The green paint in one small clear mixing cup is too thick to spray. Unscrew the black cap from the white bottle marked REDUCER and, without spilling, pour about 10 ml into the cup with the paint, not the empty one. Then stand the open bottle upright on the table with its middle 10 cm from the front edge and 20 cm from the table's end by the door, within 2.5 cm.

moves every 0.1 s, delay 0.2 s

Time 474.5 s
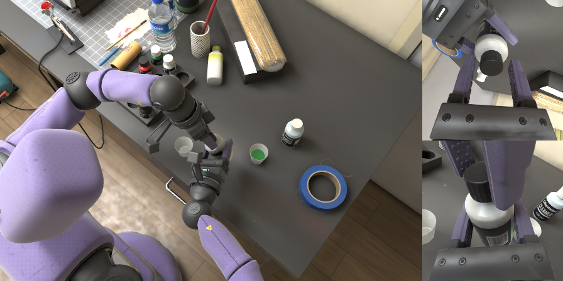C567 R504704338525511596589458482042e519684246 L499695334541591493459526588040e430675352

hold
hold
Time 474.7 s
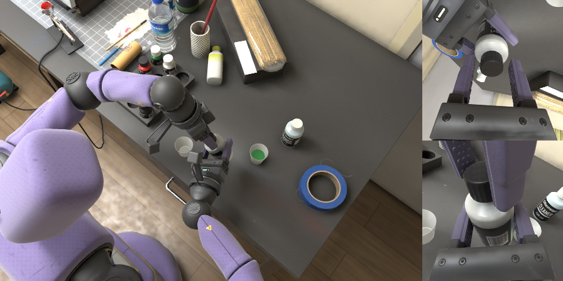C567 R504704338525511596589458482042e519684246 L499695334541591493459526588040e430675352

hold
hold
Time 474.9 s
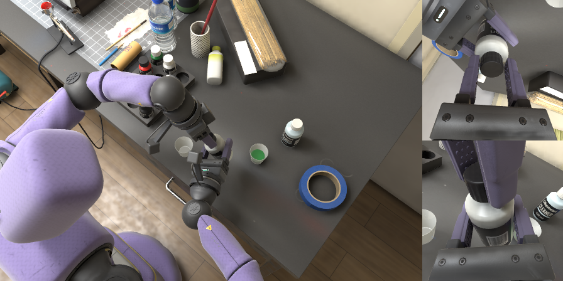C567 R504704338525511596589458482042e519684246 L499695334541591493459526588026e430675351

L498499500499499500500
L498499500498496500500
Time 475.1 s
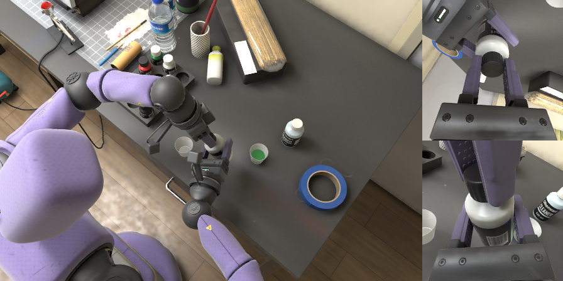C567 R504704338525511596589458482042e519684246 L499695334541591493459526588025e430675351

L498499500495488501500
L498499500491479502500
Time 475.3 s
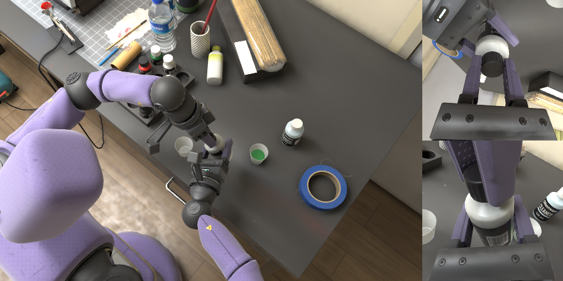C567 R504704338524511596589458482042e519684246 L499695334541591492459526587025e430675351

L499499500485467503500
L499499500481457504500
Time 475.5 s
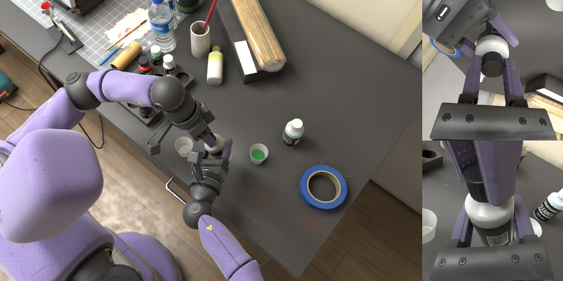C567 R504705338523512596589458484042e519684245 L499695334541591492453528584025e430675351

L498499500479453504500
L498499500479453504500
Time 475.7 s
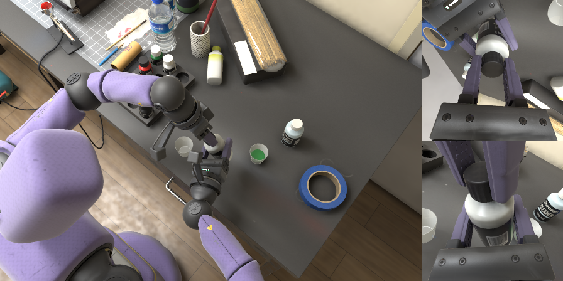C567 R504705338524512596589458483042e519684245 L499695334541591492435535567025e430676351

L498499500480454505500
L498499500480454505500
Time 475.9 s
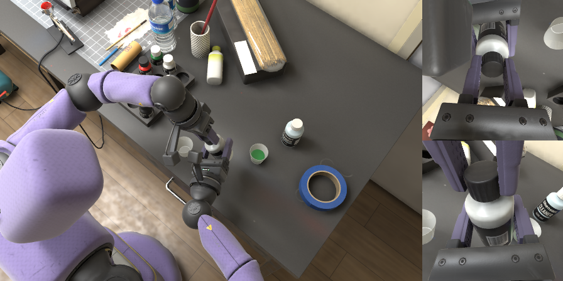C567 R504704339525511596589457482042e519684246 L499695334541591492412542524025e431677351

R499499499500500500500 L498500500480454504500e502508498
L498500501480454504500
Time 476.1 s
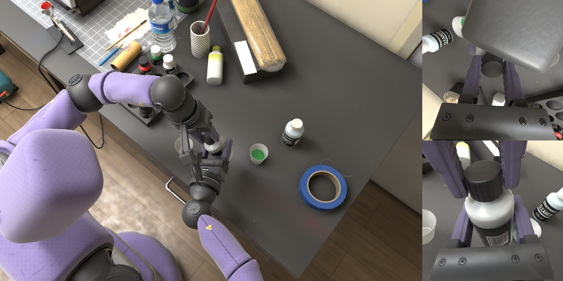C567 R504704339524511596589458482042e519684246 L499695334541591492409540496025e431677351

L498499501480454504500
L498499500480453505500
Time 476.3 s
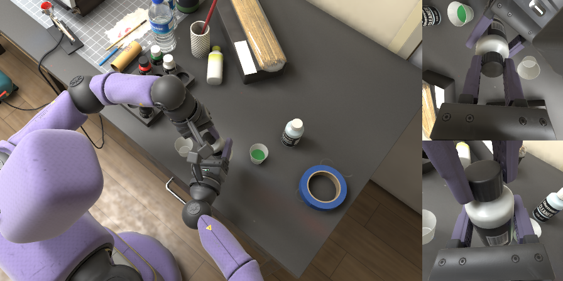C567 R504704338524511596589457483042e519684246 L499695333541591492416534459025e431678350

L497500500480453505500
R499499499 L498500500481454505500
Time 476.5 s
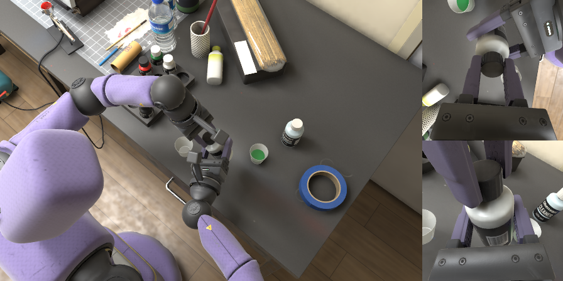C567 R504704339524511596589457483042e519684246 L499695334541591491435523428025e432679350

L498500501481454505500
L497500500480454505500
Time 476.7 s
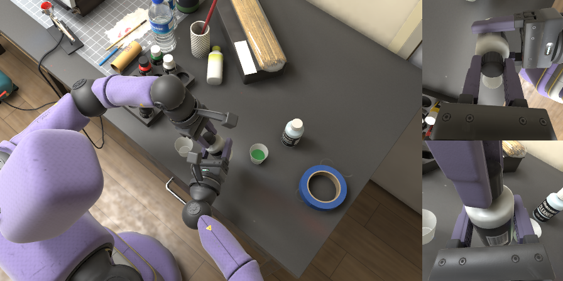C567 R504704338524511596589457483042e519685246 L499694334541591491464507407025e432680350

L497500500480454505500e502500499
L498499500481454506500
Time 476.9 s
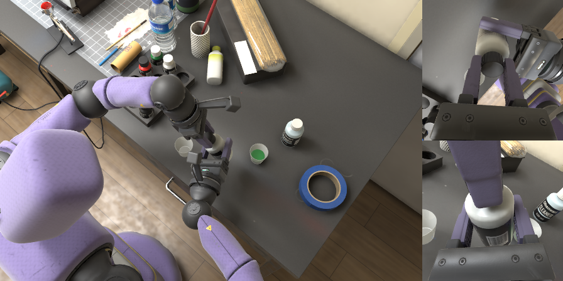C567 R504704339524511596589458483042e519685246 L499694334542591491507487401025e433681349

L498499500481454506500e501498499
L498500500480454505500
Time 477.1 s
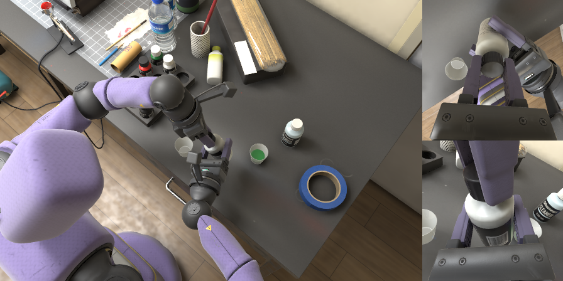C567 R504705338524511596589458483042e519685246 L499694334542590491532476408025e433681349

L497500500480453505500e500500500
L497500500480454506500
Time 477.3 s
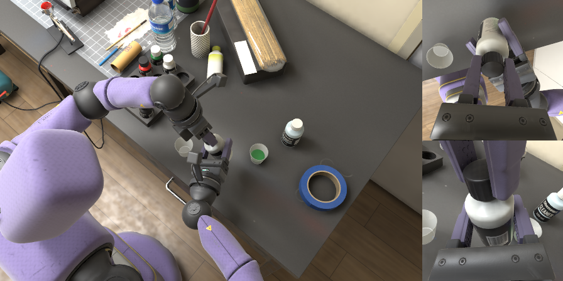C567 R504704338524511596589458482042e519685246 L499694334542591492562465430025e433681349

L498499499480454506500e502496499
L498499499480454506500
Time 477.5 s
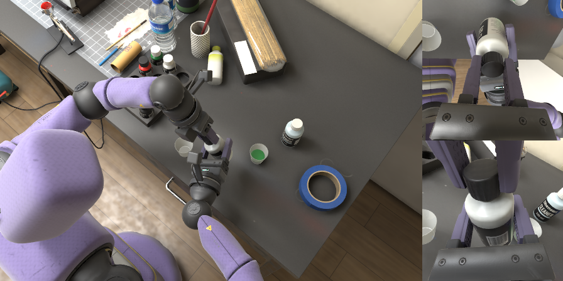C567 R504704338524511596589458483042e519685246 L499694334542590492582458462025e433681349

L497499500480454506500
L497500500480456505500
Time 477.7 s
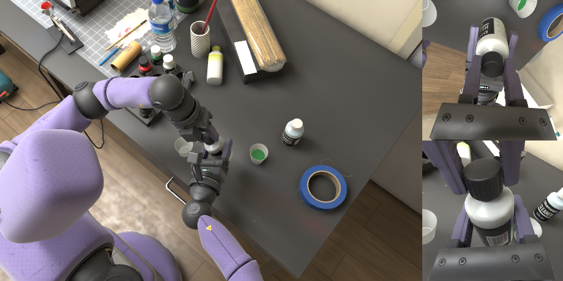C567 R504704338524511596589458482042e519685245 L499694334542590492591458500025e433681349

L498500500484464504500
L498499499489474504500
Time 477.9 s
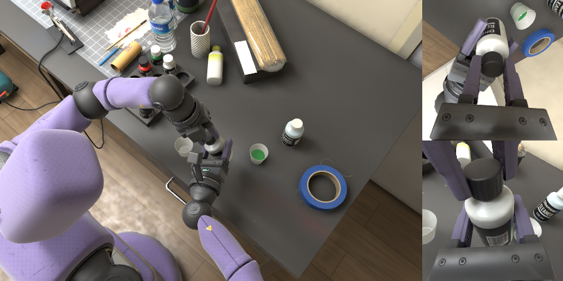C567 R504704338524511596589458482042e519684245 L498694334542591492585464537025e433682349

L497496499494486502500
L496494500
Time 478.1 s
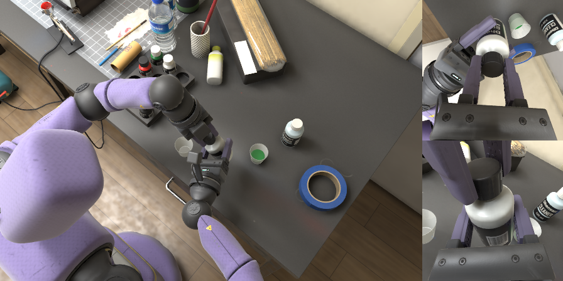C567 R504704338525511596589458482042e519684246 L498694334542591492572472564025e433682349

hold
hold
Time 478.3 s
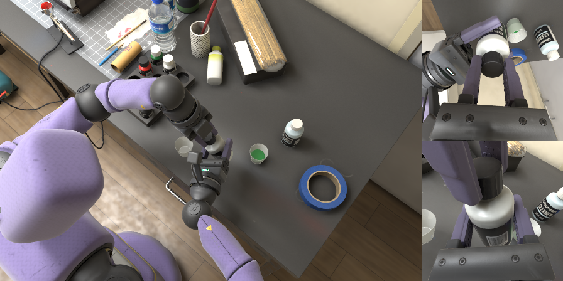C567 R504704338524511596589458482042e519684246 L498693334541591493564477574025e434682348

hold
L497496500
